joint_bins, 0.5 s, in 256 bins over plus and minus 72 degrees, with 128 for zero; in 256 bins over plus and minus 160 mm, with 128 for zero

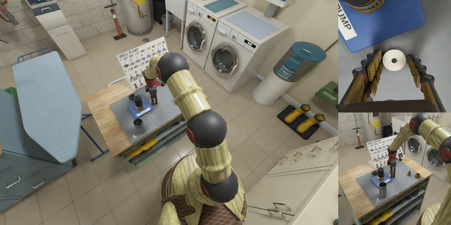R joints -15 42 26 71 0 40 -80, 686 182 833, 1 1 -100, 100 8 1, 50. Torso joints 258. Camera 46 182 1732, 48 -9 -87, -19 -98 0

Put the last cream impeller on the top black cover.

128 128 128 128 128 128 128 66 128
